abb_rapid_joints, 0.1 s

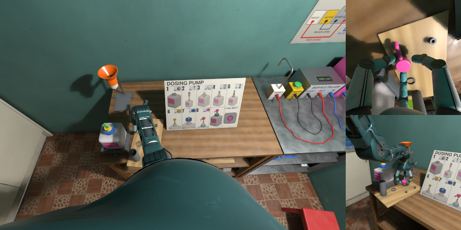R joints -28 24 61 16 -47 155, 511 251 48, 0 0 -100, -70 -71 -1, 44, tips 0 -30 152, 26 15 153, -26 15 153. Torso joints 757. Base. Head 8 58. Camera 98 10 878, 52 7 -85, 14 -99 0
MoveAbsJ [-27.7,24.2,61.1,15.6,-47.4,155.5], vmax, fine, tool0;
g_MoveTo 44.1;
Set_thumb [0.0,-30.4,152.3];
Set_index [26.3,15.2,152.6];
Set_middle [-26.3,15.2,152.5];
Set_torso [757.3];
Set_base [0.0,0.0,0.0];
Set_head [8.1,58.1];

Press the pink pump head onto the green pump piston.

g_MoveTo 33.8;
Set_thumb [0.0,-25.4,152.3];
Set_index [21.3,12.2,152.6];
Set_middle [-22.3,12.2,152.5];
